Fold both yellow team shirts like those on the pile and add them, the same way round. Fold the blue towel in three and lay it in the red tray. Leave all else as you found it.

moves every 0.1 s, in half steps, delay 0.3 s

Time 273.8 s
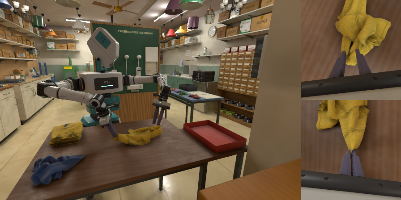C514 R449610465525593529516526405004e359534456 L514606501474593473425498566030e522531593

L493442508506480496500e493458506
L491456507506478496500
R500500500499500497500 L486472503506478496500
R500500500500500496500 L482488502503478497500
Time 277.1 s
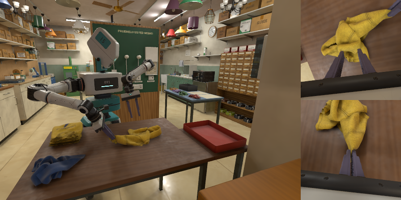C514 R447612463544585530521523405004e345539456 L478592498525596486403523488043e498501566

L487542500510518485500
L489542500510518485500
L492540499508518484500
L494536498508518484500
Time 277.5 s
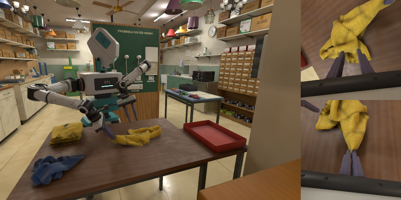C514 R447612463544585530521523405004e345539456 L474600498535593489406535504039e491505558

L498536499e477516476
L503538499503504497500e489516485
L507538498
L507534498
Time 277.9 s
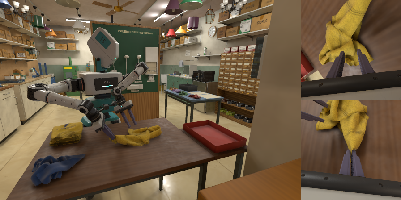C514 R447612463544585530521523405004e345539456 L473609498544589490413545518039e485508551

L509528499
L510520497
L514510497
L516502497500500500497
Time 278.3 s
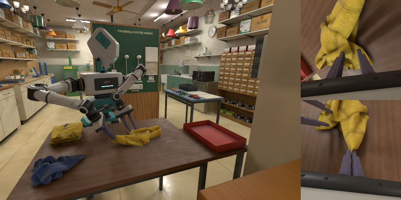C514 R447612463544585530521523405004e345539456 L474617498544589491413545519039e485513549

L516498497500500500496
L516500497498500499509
L514500497
L510500497
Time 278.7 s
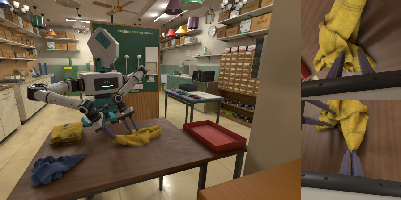C514 R447612463544585530521523405004e345539456 L477619497544589491413545519039e487514549

L505500498
hold
hold
hold
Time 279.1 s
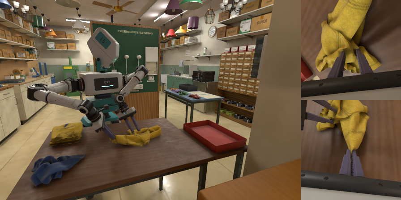C514 R447612463544585530521523405004e345539456 L480619496545589490413546519038e488514550

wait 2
L497500501500500500493
L496502500500500500490
L494502500500500500490
L493502502500500500490
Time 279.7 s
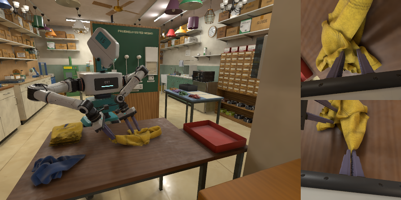C514 R447612463544585530521523405004e345539456 L480619497545589490413546519038e488514550

L493502502
L495504502500500500490
L496504500499500502490
L493502502500500500491
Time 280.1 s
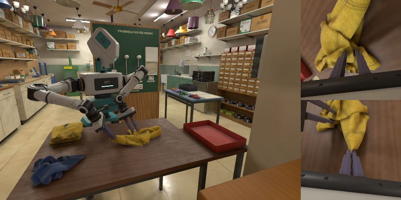C514 R447612463544585530521523405004e345539456 L478619497545589490413546519028e487514550

L493502502500500500491
L493502502502500501495
hold
hold
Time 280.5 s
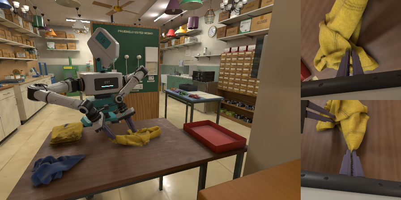C514 R447612463544585530521523405004e345539456 L477620497544589490413546519008e487515549

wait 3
R498496499495496502500 L502494501499504504500
R497490497488490504500 L506484502499510508500
R497482497486488503500 L511470506499512508500e529472532
R496476494485490505500 L515458510501512509500e531464542
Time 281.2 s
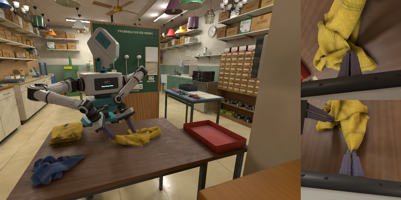C514 R447612463543585530521523405004e345538456 L477620497544589490413545519002e487514550

R493470495487490506500 L518446513501512509500
R495464496487490506500 L524440515501512509500
R496460494485488505500 L528436517501512509500
R494458493485488505500 L528434517501512509500
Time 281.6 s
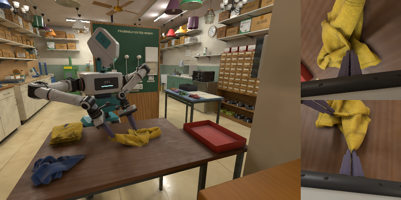C514 R446608462538589524528514405004e347534456 L479612499537592486412539527002e494508559

R492456493488490504500 L528434517501512509500e531472565
R492456493486490503500 L528438517499512508500
R492454493482488502500 L529442515496516505500
R494452493481488499500 L532444516496520500500
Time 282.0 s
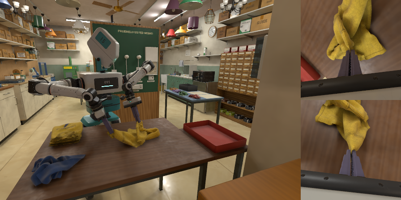C514 R445601461534592518535506406004e348530456 L484600502530594483412534534002e501503569

R493448491480490497500 L536444518494522498500
R489444489480490497500 L539444517494520498500
R489438489480488497500 L542444520494520498500e518496571
R489436489480488497500 L544442521493522497500e516498572
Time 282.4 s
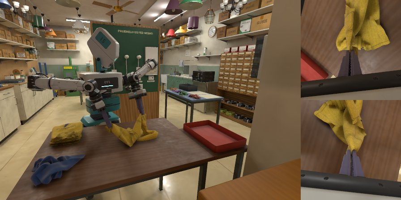C514 R443589459532594508543493410004e346523458 L492585506523594477417532546002e509499588

R486434491480490497500 L542442520493522497500e515504570
R488434491480490497500 L538442518494520498500
R489434489480488497500 L536442518494520498500
R489436489478488496500 L533442515493522497500
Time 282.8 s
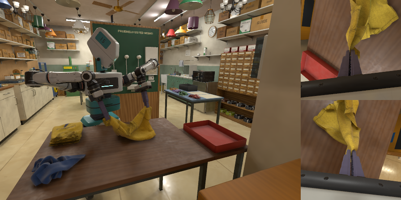C514 R441577457534594498549480415004e343519459 L500574510521593469425535555002e512499600

R489438489478488496500e482476513 L527444512493522497500
R491438490480490497500 L522444510493520497500
R493438491485494494500 L518442509491512495500
R493438491486498493500 L517438506490504492500e492490527
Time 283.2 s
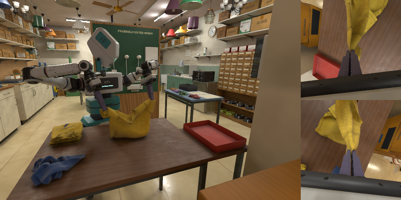C514 R438561455539591484556463425004e338513462 L508560514516590460436540566002e515502615

R492434488488500491500 L515436506489500489500e489486524
R493432489489500489500 L513432505489500489500e492490522
R493432489489500489500 L513432505489500489500e492492521
R493432489486502491500 L514432503487500489500e491490518
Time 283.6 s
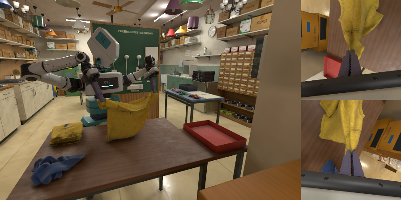C514 R436548453543587475557452433004e334510464 L512547516516587453444548567002e514502621

R496436488486502491500 L514436503487500489500e492492516
R496440488488500491500 L511440504488498491500e493492514
R495448490489500489500 L509448504488498491500
R496456492487500489500 L507456503489500489500
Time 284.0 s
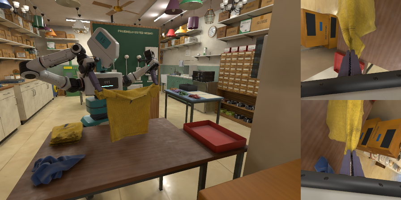C514 R435533450550580467552442437004e332507466 L515532516523580445448558563002e512500625

R498468493486500491500 L504468500487500489500
R500478494488500491500 L504478500489500489500
R501490498 L503490499494500493500
hold
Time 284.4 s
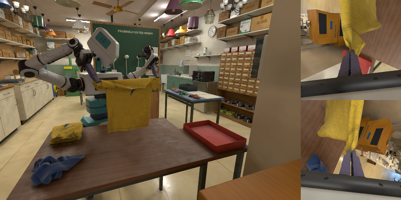C514 R434522448556573461547433443004e329506468 L517522517529573438452567557002e511499628

L500500500
hold
R500500500498500499500
hold
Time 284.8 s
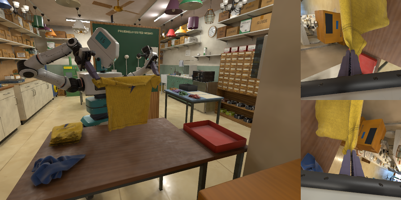C514 R434520448558570458545430445004e328506468 L517520517531570435455571554002e511500629

L502500501
L504500501
hold
hold
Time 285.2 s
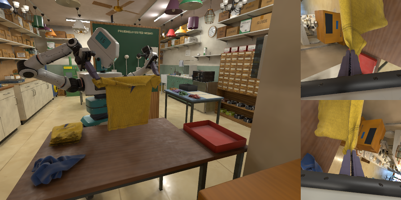C514 R434520448558569458545429446004e328507468 L517520517531570435455571554002e511500629

hold
hold
hold
hold
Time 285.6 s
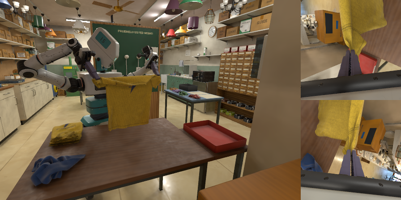C514 R434520448558569458545429446004e328507468 L517520517531570435455571554002e511500629

hold
hold
hold
hold
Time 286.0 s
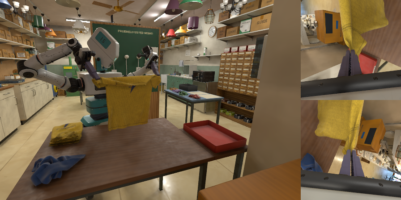C514 R434520448558569458545429446004e328507468 L517520517531570435455571554002e511500629

hold
hold
hold
hold
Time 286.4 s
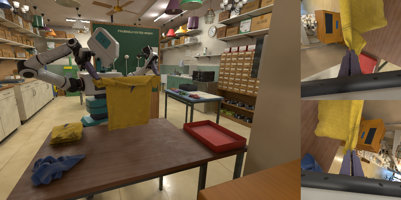C514 R434520448558569458545429446004e328507468 L517520517531570435455571554002e511500629

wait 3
R494502504507500505500 L496502505505500504500
R489504511512500509500 L491504512509500510500
R482504519513500511500 L483504522513500511500
R476504530513502511500 L476504530513500511500
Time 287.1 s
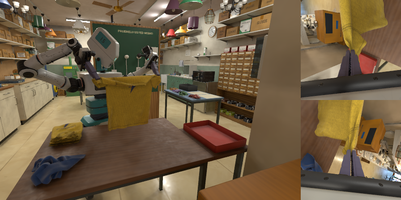C514 R434520448557571459546431445004e329506468 L517520517530571436454569555002e511500629

R469504537513502511500 L469504537514500509500e492488505
R463506542513500511500 L464506544515500510500e489488511
R458508548513500511500 L458506548515500512500
R455508552513500511500e485492511 L457508552515500512500
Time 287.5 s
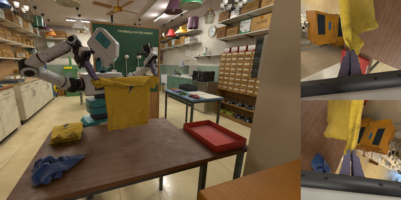C514 R429521454551579466551440438004e329504468 L512521523524579443449560561002e510498629

R454506555512500513500 L456508556513500511500
R451508556512500513500 L452508559513500511500
R451510556515500512500 L450510558515500512500e502508507
R451510556515500512500 L451510556515500510500
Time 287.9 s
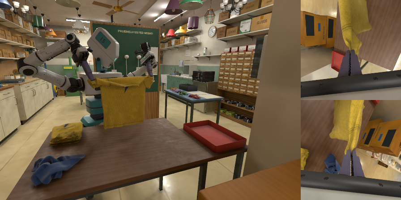C514 R421523464546585473555449433004e327504470 L504522533518585450445550566002e509498631

R453510557515500512500 L454512555515500510500
R456510556513500511500 L456510556515500512500
R458512550513500511500e486496510 L457512552515500512500
R460512545514500514500 L462512545515500512500
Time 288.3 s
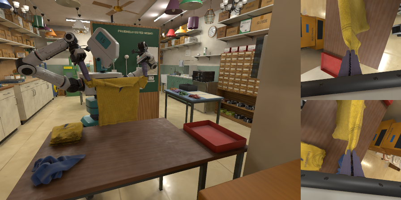C514 R409525478537591483559463428004e323504472 L492525547511591460441538571002e509500635

R466512539515500512500 L466512539515500512500
R473514533515498512500 L473514533515500512500
R480514525515500512500 L480514525515500512500
R487516517513500511500 L487516517513500511500e499498497
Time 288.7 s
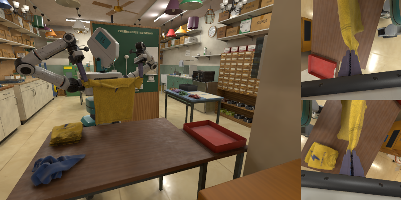C514 R400527488530595492561475425004e320504473 L483527557502595469438526574002e508501637

R496526505508500507500 L496524505509500505500
R501536496 L503534497
R505544491 L507544492
R509548488 L511550489
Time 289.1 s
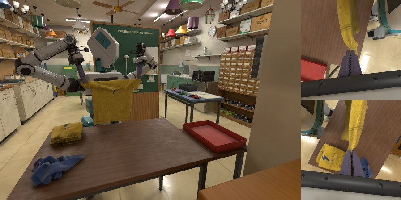C514 R398531492523597500563486424004e321505472 L480531561496597478436514576002e509501637

R513548483 L515550484
R518546479e498514495 L517548478
R523546472 L522544474
R528544466 L527544467e508508490
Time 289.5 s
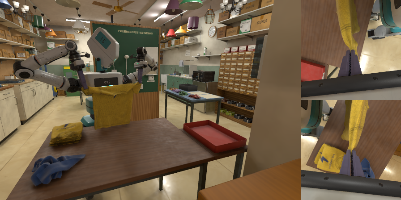C514 R399540490523597501563486424004e320508471 L482540559496598478436514576002e511504637

R532544461 L534544461e507504486
R536544456 L538544456500500500500
R539544453 L539544453
R540546451 L540546451
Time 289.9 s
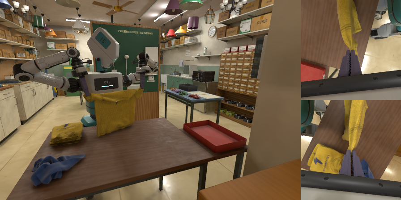C514 R405552482522597501563486424004e321512468 L488551551496598478436514576002e513507634

R540544449 L542544450
R542544450 L542544450e509504469
R542546452 L542546452e507502469
R539546453 L539546453
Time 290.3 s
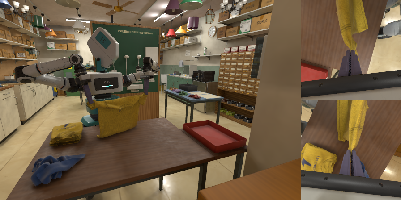C514 R414562472522597501563486424004e327515465 L497561541495598479437513576002e516509627

R540548451e528506489 L540548451
R540554449496500499500 L542554450497500497500
R544558446 L546558447495500496500
R547560443497500497500 L547560443
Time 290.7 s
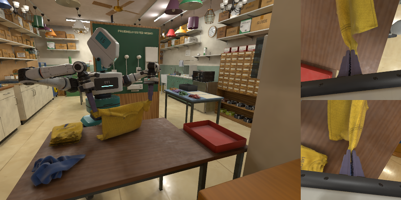C514 R423572461522597501563486424004e333517462 L505572530495598479437513576002e518510619

R550562442495500496500 L550564442496498499500e507520452
R548564441 L550564442495498496500e504518448
R546560445497500497500 L546560445495500496500e504522450
R543556448497500497500 L543556448497500497500e502524454
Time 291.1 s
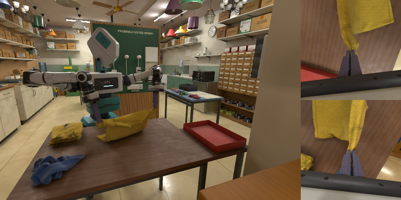C514 R433585450523597499563484424004e342521459 L515585519496597477437515576002e520515609

R539550453495502496500 L539548453497500497500e501524458
R532540461 L532540461495500496500e500520466
R523528472497500497500 L523528472
R515516482497500497500 L515516482497498497500
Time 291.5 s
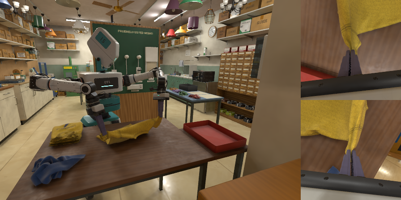C514 R442598439525597497563482424004e352526457 L525598508498597475437518576002e521520598

R508506490 L508506490
hold
R501500498498500499500
hold
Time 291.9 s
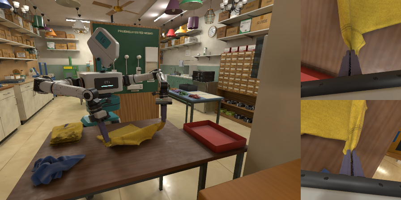C514 R445602434526596496563480425004e355529456 L528602503500596473437521575002e521522595

hold
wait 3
R496504505 L496504505
R489508511501500503500 L492508510501500503500
R485514516503500503500 L487514517503500503500
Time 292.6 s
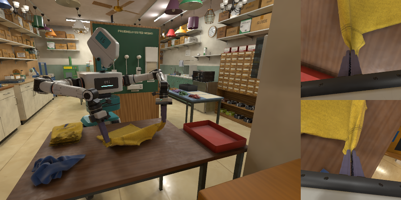C514 R446602434527596495563479425004e355529456 L528602503500596473437521575002e521522595

R484518520 L483518522
R483522522504500501500 L483522522504500501500
R482520519503500503500 L484522520
R485520516503500503500 L485522516503500503500
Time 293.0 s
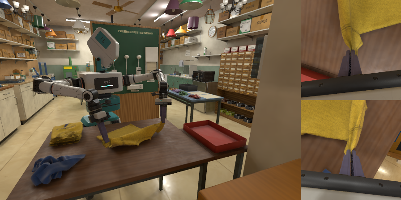C514 R443605437526597497563481425004e353529456 L526604506499597474437519575002e521523597

R490520515505500504500 L488520515505500504500
R491522514505500504500 L489522513507500505500
R491522512505500504500 L489522511505500504500
R492522510505500504500 L493522508505502504500
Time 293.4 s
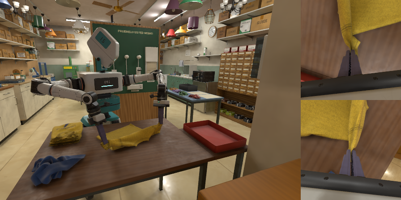C514 R440609441524597499563483424004e351531456 L523609510497597476436517575002e522525598

R495520507505500504500 L496522505505500504500e498502489
R500524500505500504500 L498524499505500504500
R503526497507500505500 L502522494505500504500
R507522494506500507500 L502522494507500505500
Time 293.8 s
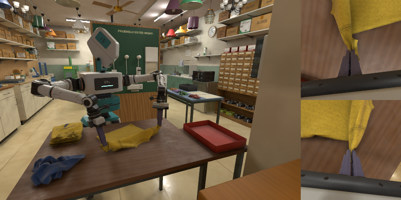C514 R438614443521598502563488424004e352533456 L521614512494598480436512576002e522526597

R507514494 L505516493505500504500
R503508497501500503500
L501502498
hold
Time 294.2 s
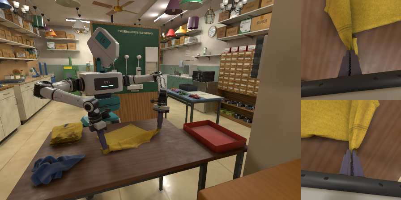C514 R439619442517598507564494423004e357535456 L521619511491598484436506577002e521529592

hold
hold
R504500495 L505500498
R511500489500498500500 L509500493500498500500
R518500481e523498502 L514502486
